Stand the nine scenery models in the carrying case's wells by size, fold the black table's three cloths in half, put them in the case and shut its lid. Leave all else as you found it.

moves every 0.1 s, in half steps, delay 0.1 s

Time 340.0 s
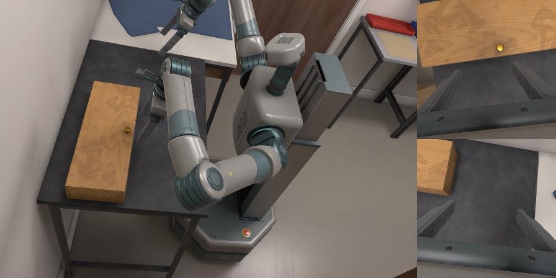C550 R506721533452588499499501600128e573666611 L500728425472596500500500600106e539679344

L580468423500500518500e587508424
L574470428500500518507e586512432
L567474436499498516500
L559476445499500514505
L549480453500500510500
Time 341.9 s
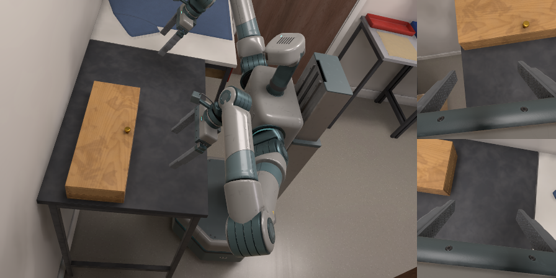C550 R506721533452588499499501600128e573666611 L524718401452588500500500600127e568683321

hold
hold
hold
hold
hold
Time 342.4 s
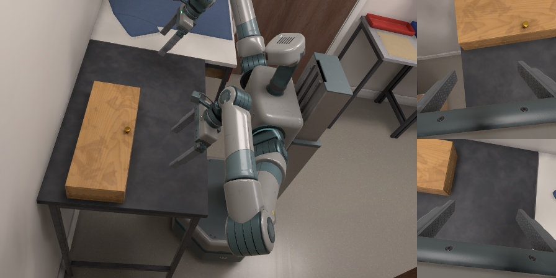C550 R506721533452588499499501600128e573666611 L524718401452588500500500600127e568683321

hold
hold
hold
hold
hold
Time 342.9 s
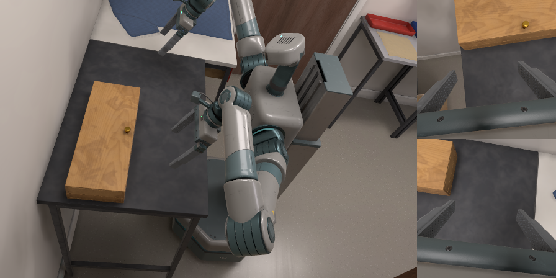C550 R506721533452588499499501600128e573666611 L524718401452588500500500600127e568683321

done
